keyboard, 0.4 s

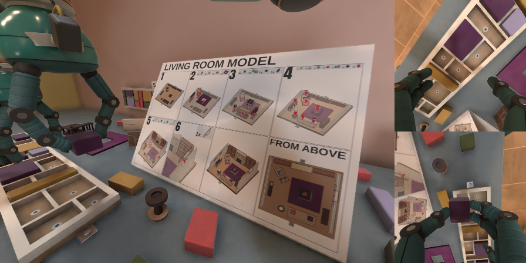R -175 75 199, 2 100 1, -58 1 -81, 30, tips 0 -24 145, 12 23 146, -12 23 147. L -357 129 285, 1 100 1, -14 -1 99, 96, tips 0 57 146, 12 -56 146, -12 -56 146. Base. Camera 229, 0 33 94, 100 0 0

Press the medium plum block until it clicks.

R> a18 f66 w2 q4 x15
